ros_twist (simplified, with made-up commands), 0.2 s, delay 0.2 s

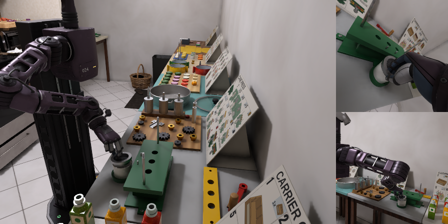R 430 -267 896, 17 -8 -98, 95 -26 19, 5, tips 13 31 105, 20 49 105, 6 48 106, -9 36 47, -18 35 42. Base. Camera 874 -845 1408, -35 83 -43, 92 39 2

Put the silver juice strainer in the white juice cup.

twist: {linear: {x: 0.009, y: -0.001, z: -0.004}, angular: {x: 0.10, y: 0.32, z: 0.00}}
gripper: {position: 0.000}
thumb: {thumb_x: 0.000, thumb_y: 0.000, thumb_z: 0.000}
index: {index_x: 0.000, index_y: 0.000, index_z: 0.000}
middle: {middle_x: 0.000, middle_y: 0.000, middle_z: 0.000}
ring: {ring_x: 0.000, ring_y: 0.000, ring_z: 0.000}
little: {little_x: 0.000, little_y: 0.000, little_z: 0.000}
cmd_vel: {linear: {x: 0.000, y: 0.000}, angular: {z: 0.00}}
